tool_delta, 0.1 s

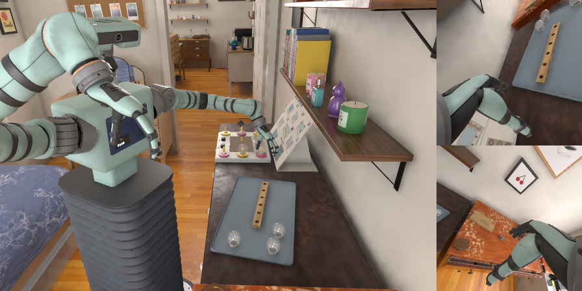R -153 219 463, 0 100 0, 88 0 -48, 81, tips 13 -10 103, 18 89 104, 3 90 105. L 200 592 1171, 0 100 1, -70 -1 72, 80, tips 13 7 104, 18 -86 105, 3 -86 106. Base. Camera 713, -1 43 90, 100 2 0

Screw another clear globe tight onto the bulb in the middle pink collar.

R500500500500500500500 L546455504501500494499t500500500i500500500m500499500 B500500500
